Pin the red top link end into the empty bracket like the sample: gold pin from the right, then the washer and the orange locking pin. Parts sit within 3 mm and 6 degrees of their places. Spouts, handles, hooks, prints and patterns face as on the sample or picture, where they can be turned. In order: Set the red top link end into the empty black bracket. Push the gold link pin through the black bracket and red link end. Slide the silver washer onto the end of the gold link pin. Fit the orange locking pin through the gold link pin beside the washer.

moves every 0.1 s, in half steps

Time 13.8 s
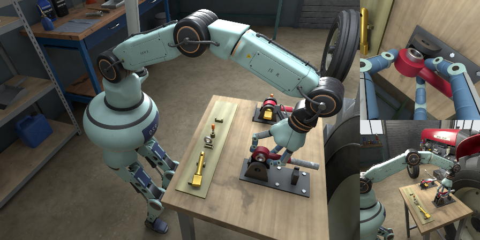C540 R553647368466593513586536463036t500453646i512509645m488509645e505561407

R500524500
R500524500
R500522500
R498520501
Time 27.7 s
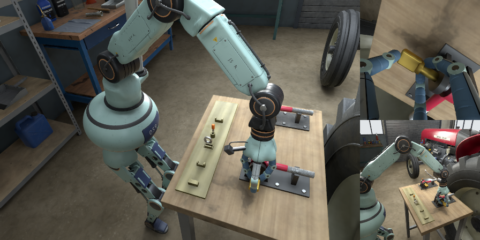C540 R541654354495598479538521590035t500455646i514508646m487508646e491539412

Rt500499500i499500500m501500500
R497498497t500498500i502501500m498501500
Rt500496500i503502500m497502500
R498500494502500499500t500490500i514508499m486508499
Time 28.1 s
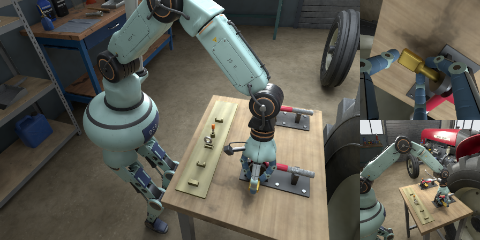C540 R541654354495598479538521590041t500452646i516510646m484510647e491539411

R497498490507500497500t500490500i524513499m474515498
R492498483516500497500t500496500i520511500m479511499
R491496479520500497500t500508501i495497501m505497501
R492496478522500495500t500514501i491494501m510494501
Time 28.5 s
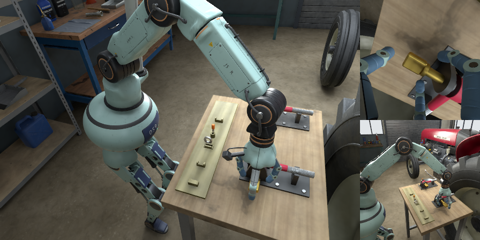C540 R540654351497599489538511592073t500447646i534520647m465521647e490540407

R492496481521500494500t500512500i490494500m510494500
R496498488513500497500t500512499i489493499m512493499
R499500496504500499500t500513500i489494500m512493500
R501500502t500512500i489494500m511493500
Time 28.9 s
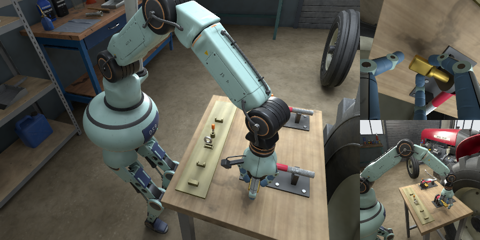C540 R539653348500600499539501592044t500461646i522512647m478513647e489543403

R500500503t500512500i500501499m500500499
R501502504t500512500
R505502509t500512500
R507500518t500501499i494498498m508497498
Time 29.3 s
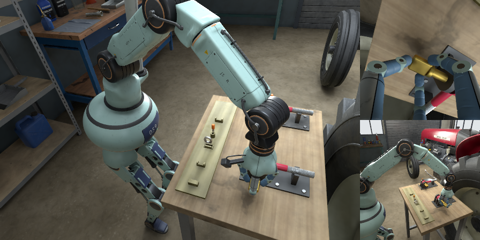C540 R539653349500600499539501592033t500476648i522512647m478512647e489542403

R510500525t500504497i486493496m514492495
R511502527t500509495i481489492m520489491
R510502525t500512494i481491491m520491490
R508500519t500509496i487495494m515495494
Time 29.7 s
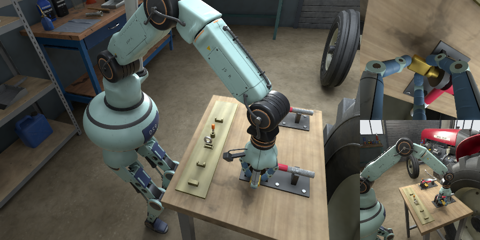C540 R541653354500600499539501592030t500475646i520509646m479509647e490541406

R507500515
Ri487496495
R500502503t500510496i485495494m517495493
Rt500508497i486496495m515495494
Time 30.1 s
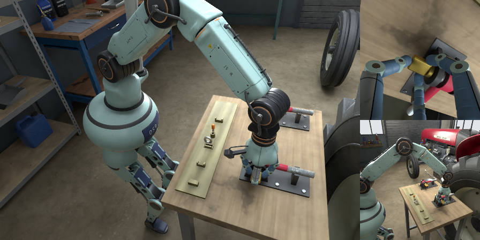C540 R542653356500600499539501592030t500475646i520509646m479509647e490540407

Rt500509496i486495494m516495493
Rt500511496i483493493m518493492
R500502503t500512495i482492491m520492490
R501502504
Rm520492491
Ri482493492m520493491
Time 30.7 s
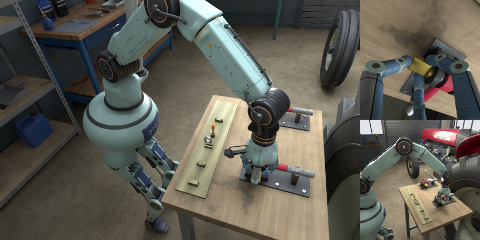C540 R542653357500600499539501592030t500476646i519509646m480509647e490540407

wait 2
Rt500506498i491496497m510496497
Rt500499500i499500500m501500500
Rt500498500i502501500m498501500
R499502498t500497500i503502500m497502500
